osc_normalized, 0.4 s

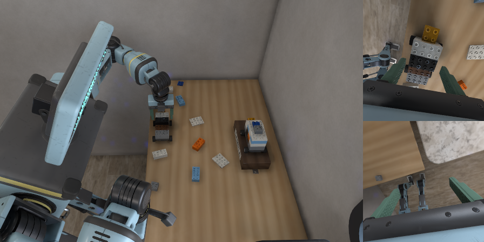R 377 -211 295, 0 0 -100, 0 -100 0, 110. L 358 398 100, 0 0 -100, 99 13 0, 76. Base. Camera 502 -498 1066, -4 67 -74, 100 6 0

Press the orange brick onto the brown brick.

[0.000, 0.000, 0.000, 0.000, 0.000, 0.000, -1.00, 0.397, -0.195, 0.131, -0.002, -0.005, 0.498, -0.39, 0.000, 0.000, 0.000]
